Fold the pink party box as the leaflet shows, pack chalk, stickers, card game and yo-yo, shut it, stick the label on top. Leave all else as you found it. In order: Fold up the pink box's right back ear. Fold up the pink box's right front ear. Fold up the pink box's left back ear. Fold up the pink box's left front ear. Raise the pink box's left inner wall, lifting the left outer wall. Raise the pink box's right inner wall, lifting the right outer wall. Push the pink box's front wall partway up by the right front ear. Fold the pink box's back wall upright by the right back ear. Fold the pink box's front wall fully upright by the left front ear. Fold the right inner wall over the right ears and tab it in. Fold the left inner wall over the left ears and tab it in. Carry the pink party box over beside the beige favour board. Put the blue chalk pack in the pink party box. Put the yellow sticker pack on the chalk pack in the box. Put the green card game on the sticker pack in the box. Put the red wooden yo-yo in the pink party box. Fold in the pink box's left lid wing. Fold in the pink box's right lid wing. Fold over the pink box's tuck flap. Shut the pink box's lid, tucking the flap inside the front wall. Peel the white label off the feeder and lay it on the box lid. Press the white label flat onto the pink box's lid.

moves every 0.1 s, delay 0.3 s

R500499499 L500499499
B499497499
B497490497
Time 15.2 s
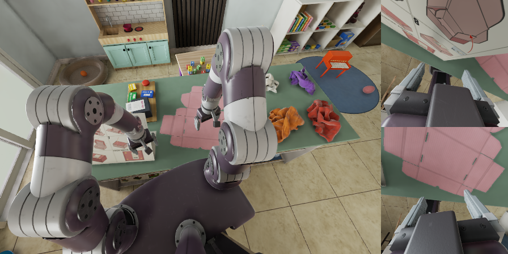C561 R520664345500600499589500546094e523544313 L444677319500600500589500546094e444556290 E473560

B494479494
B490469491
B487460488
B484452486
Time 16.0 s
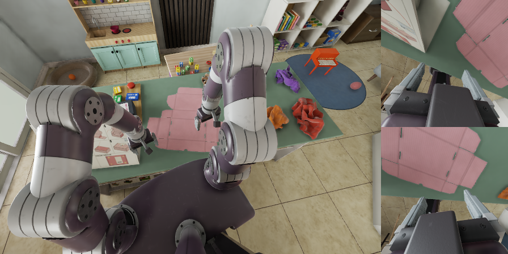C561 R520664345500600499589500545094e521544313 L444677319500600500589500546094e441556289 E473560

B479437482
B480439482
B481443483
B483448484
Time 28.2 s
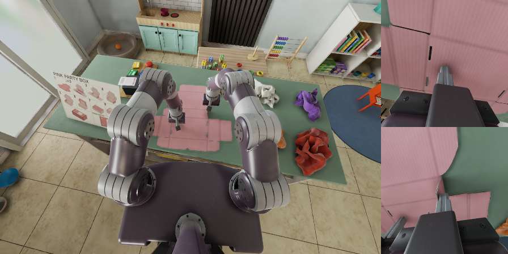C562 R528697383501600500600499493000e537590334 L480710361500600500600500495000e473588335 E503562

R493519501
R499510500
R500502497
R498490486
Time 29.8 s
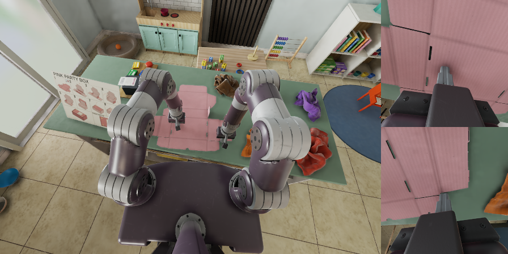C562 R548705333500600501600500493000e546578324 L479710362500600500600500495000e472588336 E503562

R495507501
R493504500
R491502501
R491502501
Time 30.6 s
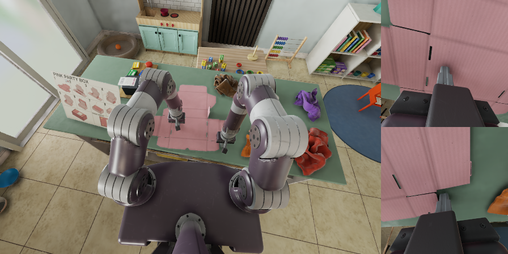C562 R546710330500600500600500493000e546583325 L479710362500600500600500495000e472588336 E503562

hold
hold
R497501501
R496500501
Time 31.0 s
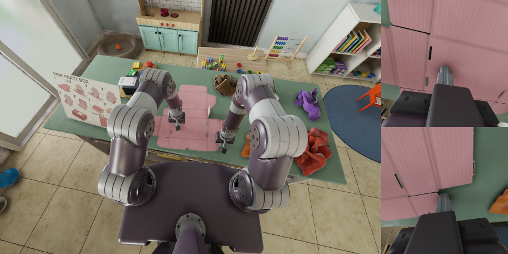C562 R546710330500600500600500493000e545583325 L479710362500600500600500495000e472588336 E503562

hold
hold
hold
R497494499e498494502 Le500506500
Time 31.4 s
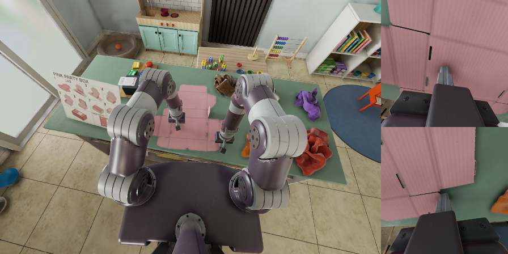C562 R545710330500600500600500493000e545583325 L479710362500600500600500495000e472588335 E503562

R496488499500501500500
R494481500
R490477501
R484476501
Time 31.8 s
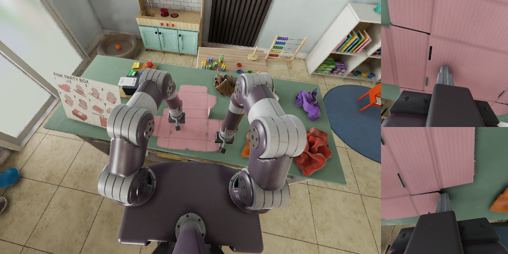C562 R545709329500600500600500493000e544583325 L479711362500600500600500494000e472589335 E503562

R476478502
R466484504
R457492505
R453502504
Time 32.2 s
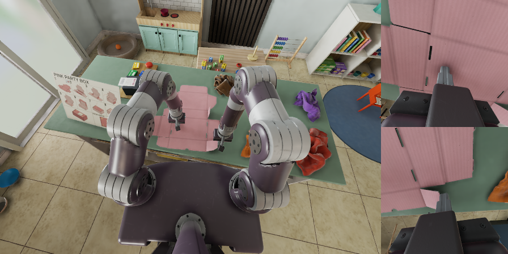C562 R540700329500600500600500492000e541574322 L479711362500600500600500494000e472589335 E503562

R456506503
R464516502
R472525501
R484525500
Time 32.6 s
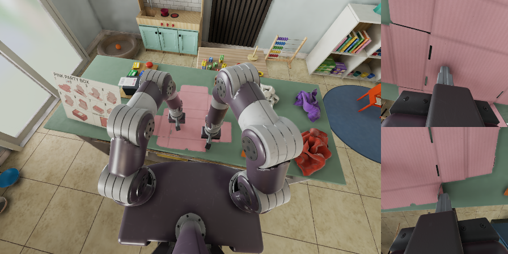C562 R524697331501600500600499492000e529571319 L480711362500600500600500494000e473589335 E503562

R493520500
R498511500
R500502502
R500489513
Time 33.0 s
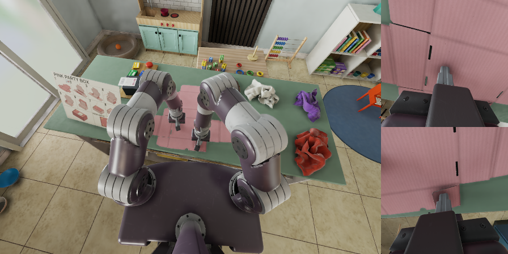C562 R514707332501600500600499492000e519580320 L480711362500600500600500494000e473589335 E503562

R502479527
R520482536
R541490541500500500520
R553497539
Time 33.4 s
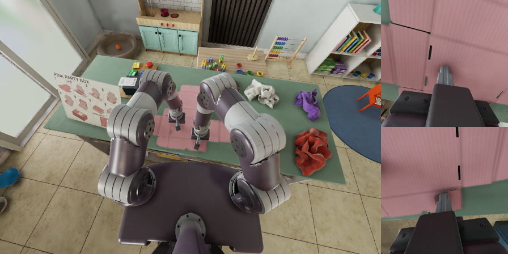C562 R514705336500600500600500492000e519581321 L480711362500600500600500494000e473589335 E503562

R557499535501500500518
R558499530
R559501527500500499528
R558508523500500502500
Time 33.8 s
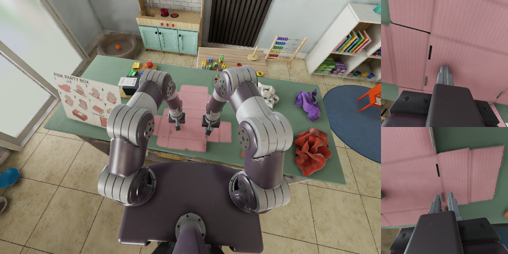C562 R531702352499600500600501492033e533579326 L479711362500600500600500494000e472589335 E503562

R553515519501500506514
R532516511
R511513503501500501500
R499510500
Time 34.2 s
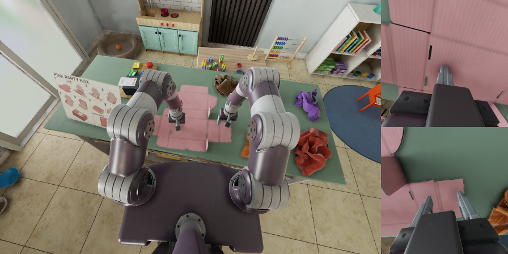C562 R555704363496600500600504492075e552583331 L479711362500600500600500494000e472589335 E503562

R495508500
R493504500
R492501500
R492500500
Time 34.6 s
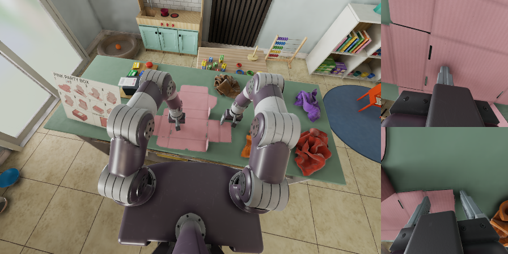C562 R560709365493600501599507492075e559590332 L479711362500600500600500494000e472589335 E503562

R493500500
hold
hold
R497499500
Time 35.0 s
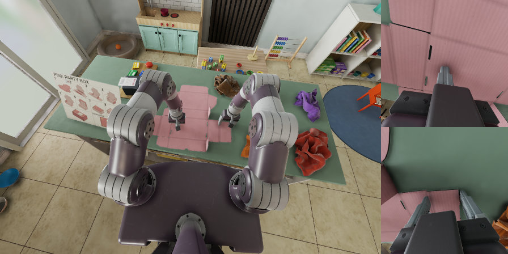C562 R557710365493600501599507492076e556591333 L479711362500600500600500494000e472589335 E503562

hold
hold
R497495496500502501500
R496490493500503501500
R493484494
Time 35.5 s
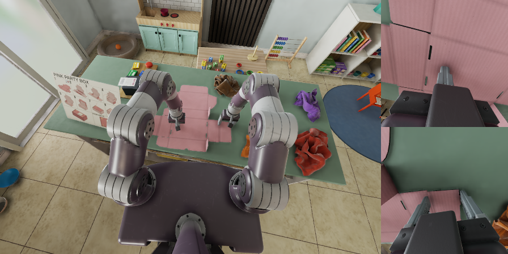C562 R556710365494600501600506492076e556591333 L479711362500600500600500494000e472589335 E503562

R490478497
R486476499499501501500
R481477500
R476477502
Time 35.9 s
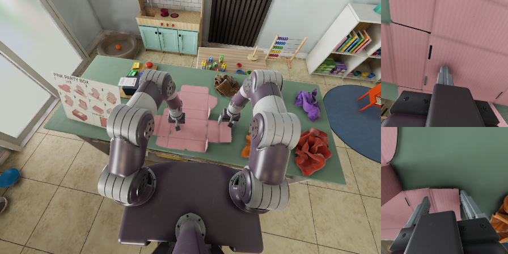C562 R555705364494600502599506490076e555586332 L479711362500600500600500494000e472589335 E503562

R473479502
R476485502
R484492502
R505496499
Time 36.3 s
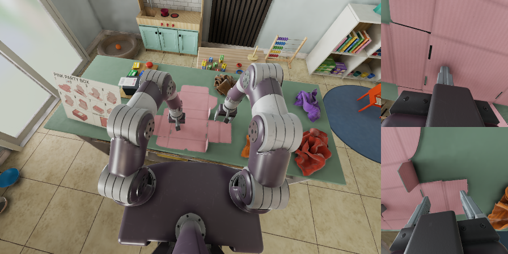C562 R547695364494600501599506489075e550578329 L479711362500600500600500494000e472589335 E503562

R527500497
R538511496
R537522497
R524530498
